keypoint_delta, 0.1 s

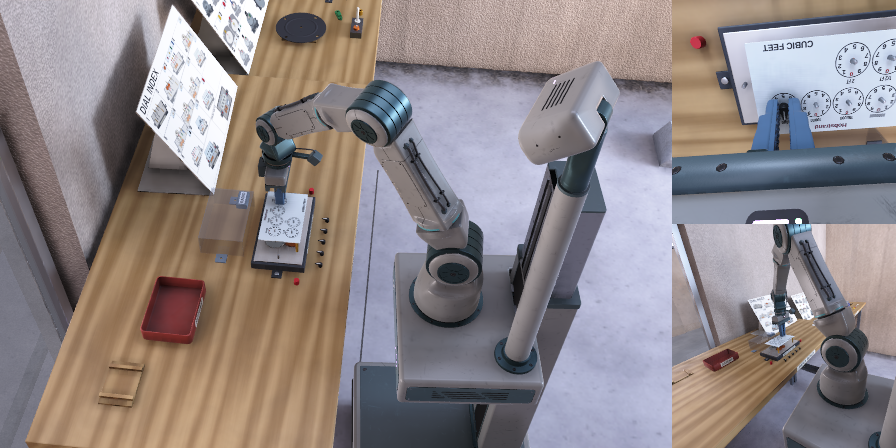R -109 1410 1316, 1 100 0, -10 0 -100, 9. Base. Camera 1489, 1 75 66, 100 -2 0

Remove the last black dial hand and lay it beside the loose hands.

R500493500499499491501499509 B500500500
